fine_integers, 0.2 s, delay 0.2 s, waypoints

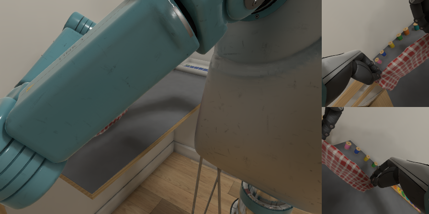R 479 99 170, 1 0 -100, 97 24 1, 0, tips 14 47 123, 21 54 125, 4 43 123. L 436 283 171, 1 0 -100, -97 -24 -1, 0, tips 13 -40 123, 22 -46 124, 3 -47 124. Base. Camera -115 488 461, 63 -61 -47, -68 -73 3
47859,9894,17033,19374,24688,131,0,1429,4718,12302,2089,5380,12488,387,4280,12282,43634,28344,17061,-24650,19370,-138,0,1309,-3999,12264,2155,-4626,12432,348,-4675,12414,0,0,0

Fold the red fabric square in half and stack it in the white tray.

47911,9854,16964,19380,24681,133,0,2008,7892,10414,1903,3130,11346,563,3551,11809,43632,28356,17064,-24638,19331,-163,0,1978,-7133,10639,1801,-2452,11193,474,-3726,11892,-70,15,9
